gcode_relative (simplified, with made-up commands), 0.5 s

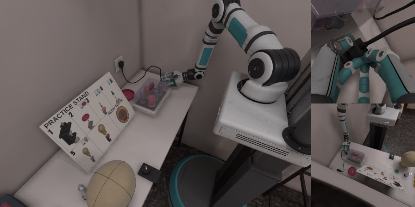R 553 -261 68, 86 32 -39, 31 -95 -11, 25, tips 0 -38 155, 5 0 141, 7 11 146, -4 10 145, -5 0 142. Base. Camera 204 607 772, 30 -65 -70, -90 -44 3

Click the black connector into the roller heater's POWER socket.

G91 G1 X0.2 Y0.0 Z0.3 A-0.1 B-0.2 C0.1 S10.1
M100 (little) 2.4 0.5 -2.1
